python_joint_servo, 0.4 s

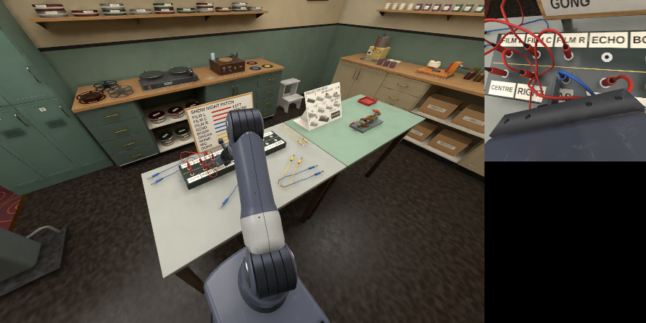R joints 19 58 79 67 26 -97, 668 -117 73, 60 21 -77, 34 -94 0, 26. Torso joints 584. Base. Head -31 45. Camera 11 110 762, 60 -37 -71, -52 -85 0
arm.servo_j([0.334, 1.004, 1.377, 1.173, 0.447, -1.692])
arm.gripper.move(0.026)
torso.move(0.584)
base.move(0.000, 0.000, 0.000)
head.move(-0.549, 0.787)

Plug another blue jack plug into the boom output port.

arm.servo_j([0.342, 0.971, 1.403, 1.159, 0.454, -1.683])
